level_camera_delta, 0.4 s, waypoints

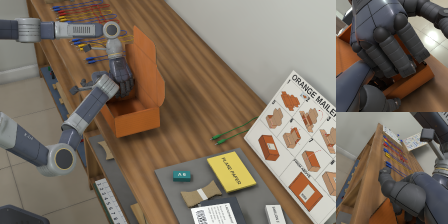R -216 1059 1325, -6 94 33, -21 -34 92, 0, tips 65 81 79, 19 38 87, 5 42 105, -10 38 93, -27 34 81. L -150 1087 1361, 0 100 0, -36 0 93, 9, tips 14 -36 125, 21 -60 125, 4 -59 124, -12 -61 121, -28 -58 110. Base. Camera 1925, 3 65 76, 100 -4 0

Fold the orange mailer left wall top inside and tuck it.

R512466486497499501596t450408544i503581530m498575517r498566530l499569522 L503501500499500500511t501508499i500489500m500489501r500490500l500488500 B500499500
